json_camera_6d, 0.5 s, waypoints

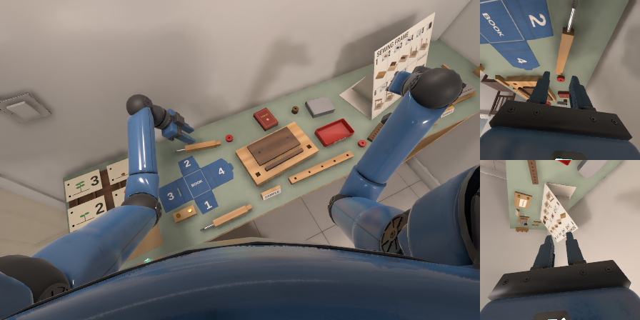R 450 -203 622, 36 -30 88, -88 -42 22, 26. L -191 -94 858, 50 30 81, -20 -87 44, 40. Base. Camera 828, 0 -46 -89
{"right": {"position": [0.450, -0.203, 0.622], "rotation": [-0.301, 0.857, 0.419, -0.883, -0.416, 0.217], "gripper": 0.026}, "left": {"position": [-0.191, -0.094, 0.858], "rotation": [-0.842, 0.386, 0.377, -0.202, -0.873, 0.444], "gripper": 0.040}, "base": [0.000, 0.000, 0.000]}

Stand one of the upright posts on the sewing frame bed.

{"right": {"position": [0.451, -0.204, 0.622], "rotation": [-0.299, 0.857, 0.419, -0.883, -0.415, 0.219], "gripper": 0.026}, "left": {"position": [-0.176, -0.072, 0.915], "rotation": [-0.840, 0.394, 0.374, -0.210, -0.870, 0.445], "gripper": 0.040}, "base": [0.000, 0.000, 0.000]}
